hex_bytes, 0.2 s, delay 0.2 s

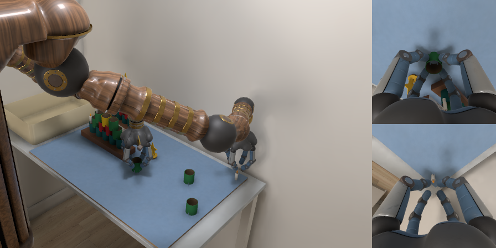R 291 927 1273, 7 100 4, 61 -8 79, 28, tips 0 -24 179, 24 0 179, 0 24 179, -24 0 179. L -149 949 1281, 0 100 0, -52 0 -85, 41, tips 0 30 178, 31 0 178, 0 -31 178, -31 0 177. Base. Camera 1021, 3 50 86, 100 -7 0

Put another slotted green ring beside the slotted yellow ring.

800800800800800800DB88008008008008008008008008008008008007027AC6198098088FDDCC800800800800800800800800800800800800800800800
